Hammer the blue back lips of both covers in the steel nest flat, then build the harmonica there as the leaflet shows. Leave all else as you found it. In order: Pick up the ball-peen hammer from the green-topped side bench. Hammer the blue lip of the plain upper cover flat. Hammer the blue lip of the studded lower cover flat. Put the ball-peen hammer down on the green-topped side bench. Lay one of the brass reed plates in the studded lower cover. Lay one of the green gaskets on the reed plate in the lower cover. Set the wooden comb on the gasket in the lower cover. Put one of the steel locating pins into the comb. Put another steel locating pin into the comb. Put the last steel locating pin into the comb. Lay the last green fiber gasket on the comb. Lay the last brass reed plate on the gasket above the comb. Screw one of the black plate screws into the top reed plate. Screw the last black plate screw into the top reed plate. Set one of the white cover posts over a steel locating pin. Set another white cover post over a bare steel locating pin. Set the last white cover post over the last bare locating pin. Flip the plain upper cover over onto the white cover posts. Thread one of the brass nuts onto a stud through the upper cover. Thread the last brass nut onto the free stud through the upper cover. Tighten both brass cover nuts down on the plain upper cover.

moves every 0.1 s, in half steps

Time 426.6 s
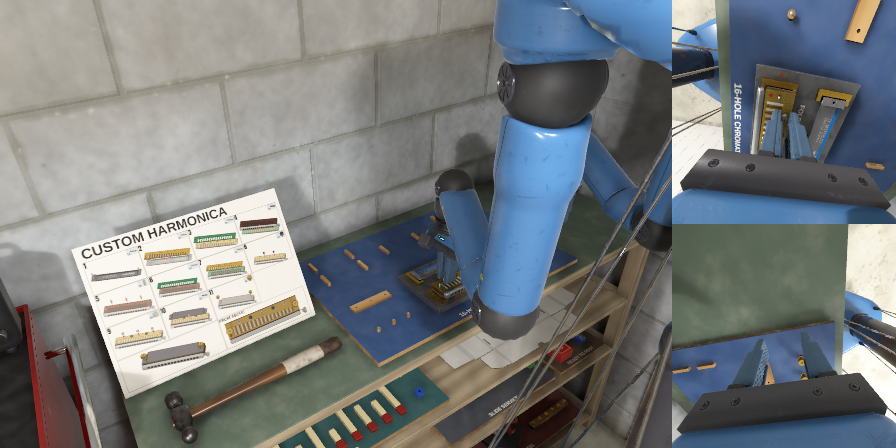C531 R638669530500600500551500414047e655632455 L559676480499600500448500586015e563632401

hold
hold
R469502490500500500496 L501482498501500498536
R437504479 L497462496502500496500
R416506472 L483456490508500488500
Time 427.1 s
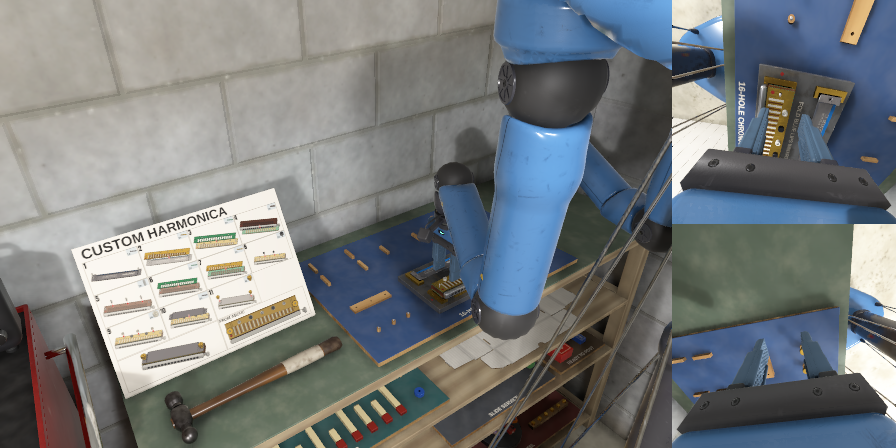C531 R629669527501600500551500414047e654632455 L559670479502600501448500586050e563632401

R404506468 L465456481514502476500
R398506467 L451450473522502466500
R398508467 L442444468530500461500
R400508468 L439440469538502462500
R401508467 L440440472545504466500
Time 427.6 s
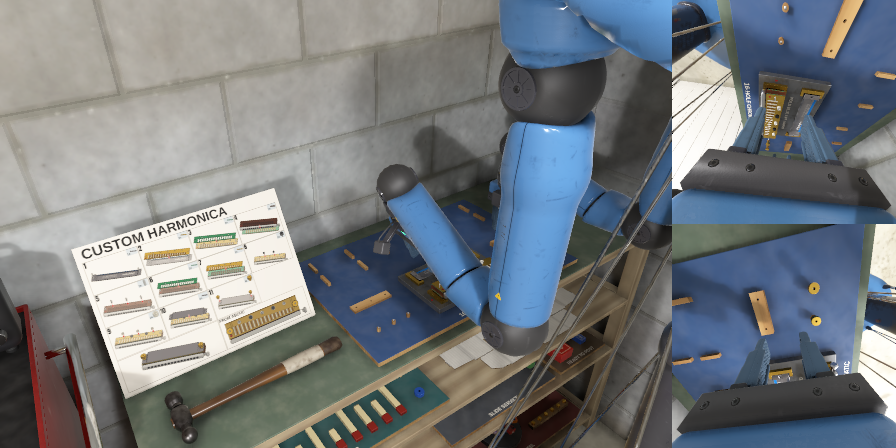C531 R601672518501600500552500414043e651631457 L544655471534590528449492586051e564632393

R400506468 L446452474545506470500
R404506470 L451468477543506474500
R423506477 L464482483535506481500
R448504484 L476492489525504490500
R469502490 L489498495512502494500
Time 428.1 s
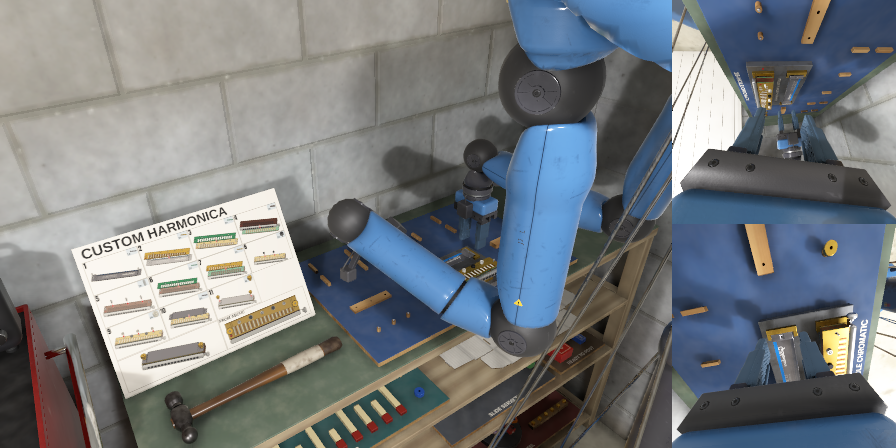C531 R580673511501600500551500414043e642630462 L533649466551568553450473583051e567632392

R485500495
R494500499
hold
hold
hold
hold
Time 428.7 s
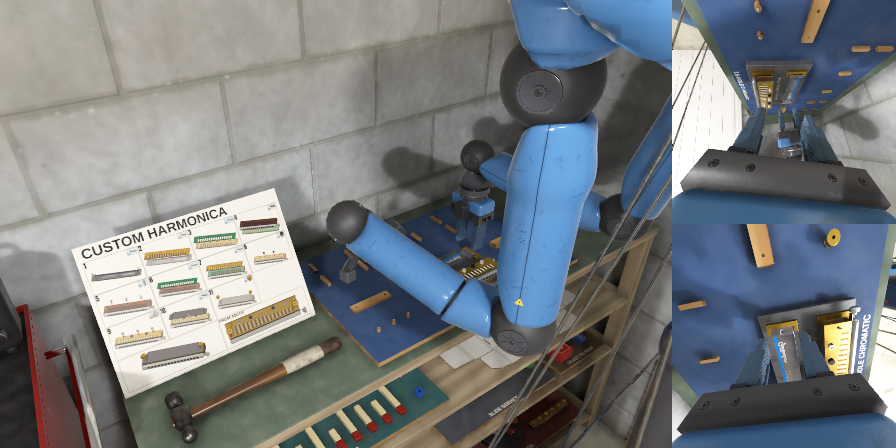C531 R579673511500600500551500414043e640630463 L533649467551568552450474583051e567632393

hold
hold
R500518500
R497536501
R497536501
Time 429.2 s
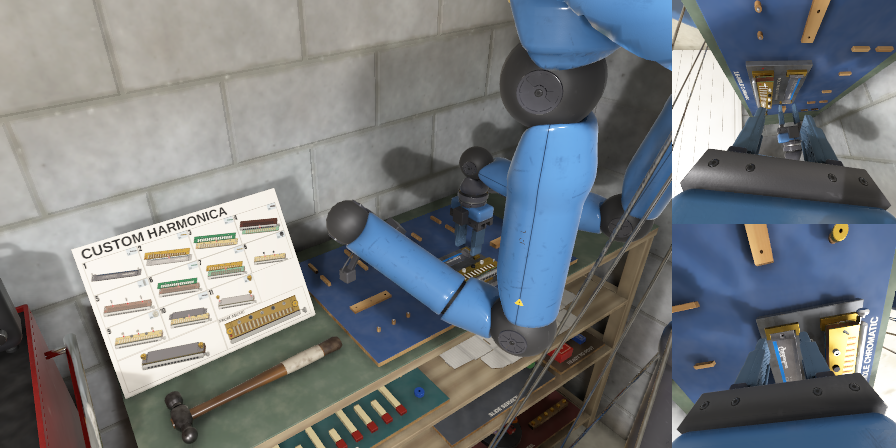C531 R579678511500600500551500414043e641630462 L533649467551568552450474583051e567632393

R499526502
R502514501
hold
hold
R501500498500500500494
hold
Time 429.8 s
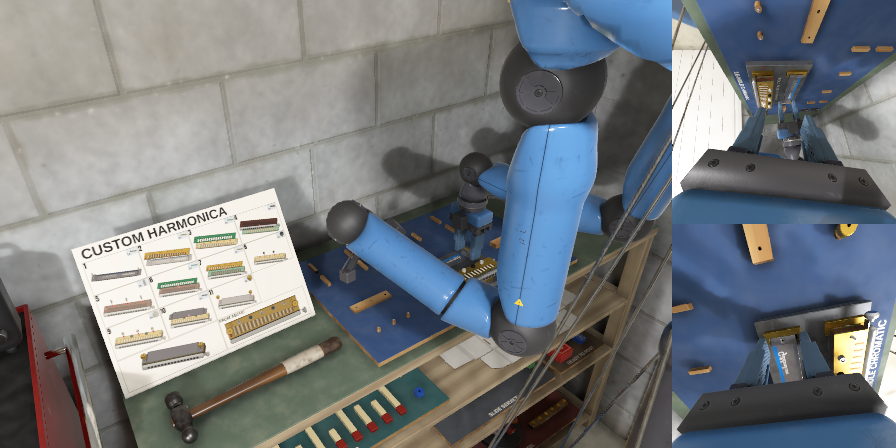C531 R579681511500600500551500414043e641630462 L533649467551568552450474583051e567632393

R500500500
hold
R500500500500500500494
hold
hold
hold
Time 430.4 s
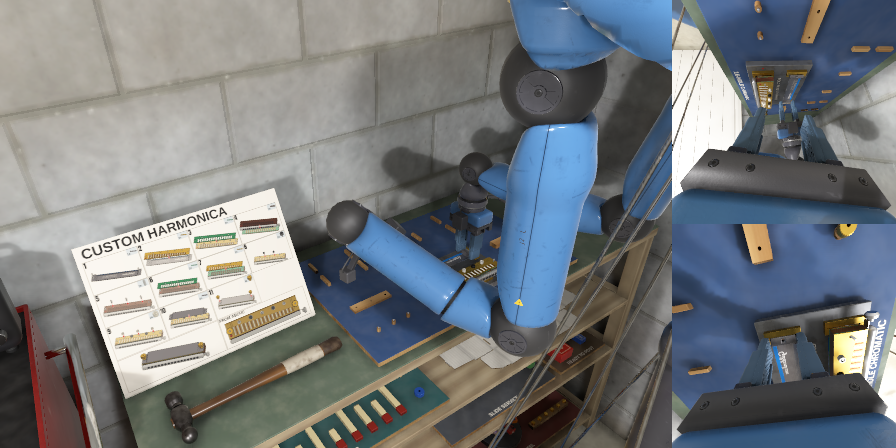C531 R579681511500600500552500414036e641630462 L533649467551568552450474583051e567632393

R500490500499500502494
R500476500
R504462502
R504452500498500504500
R500454491491500515500
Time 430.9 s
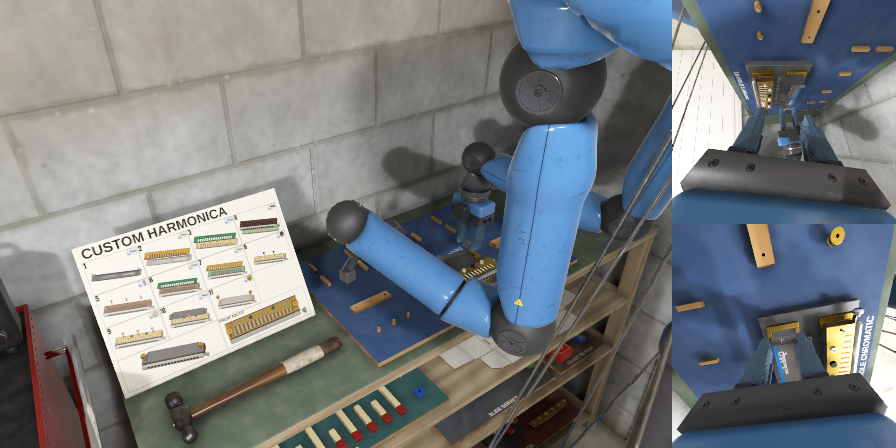C531 R579673511498600499551500414036e641630462 L533649467551568552450474583051e567632393

R493462481482500529500
R488470474478500538500
R487472472476500542500
R488472470473500543500
R488472470473500543500
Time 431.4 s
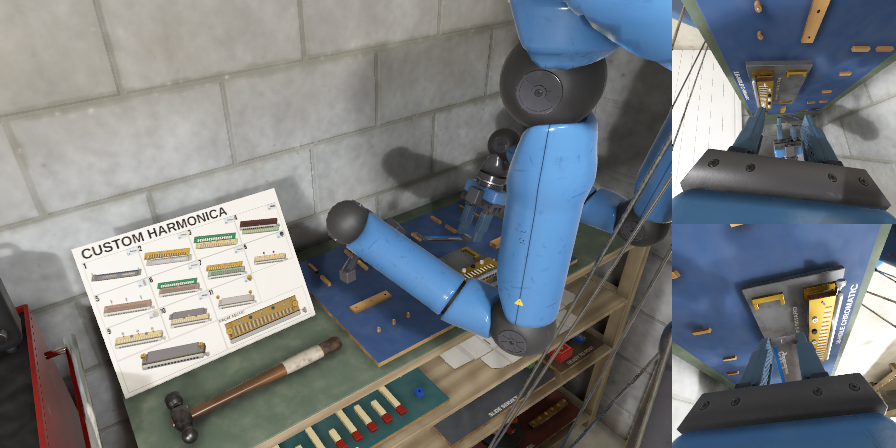C531 R576664505465591479551500414036e648631459 L533649467551568552450474583051e567632393

R488470470476500542500
R487468472476500542500 L502498501501500498500
R487468472476500542500 L514488507502502490500
R489468473474500541500 L527476513505504480500
R489468473473498543500 L535468519507504472500
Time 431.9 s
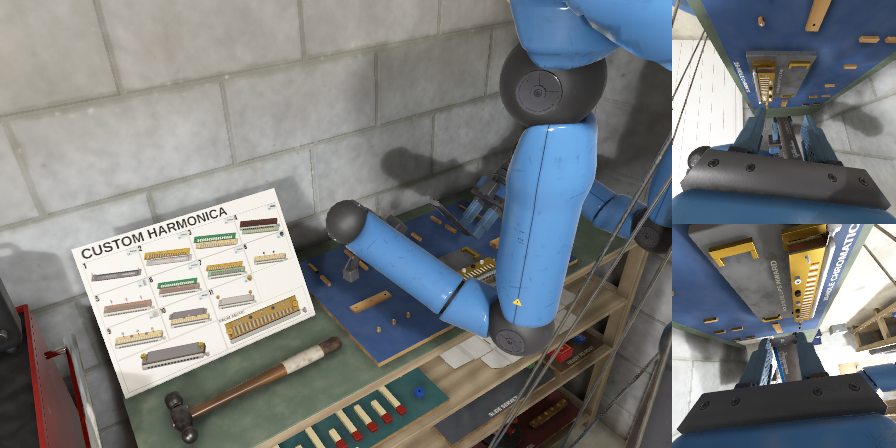C531 R573656497433563460551500414036e654632453 L537646468557563553450476583051e566632393

R490466473475500544500 L539464521507504470500
R492464474476500542500 L541464521506504468500
R493464472476500542500 L541464521507504466500
R492464474474500541500 L541462521509504467500
R495466478475500539500 L541462521508504468500
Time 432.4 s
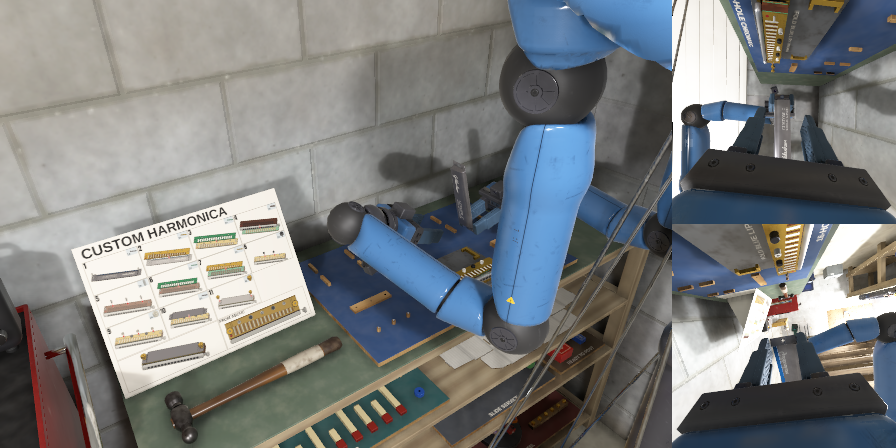C531 R571646489416521450551500414036e657632448 L548636474575539554447486584051e565632394

R498474481480500533500 L541462521506504468500
R498480486487500523500 L539462521507504466500
R499488493494500513500 L539462521509504467500
L537464520508504468500
L528470515505504476500
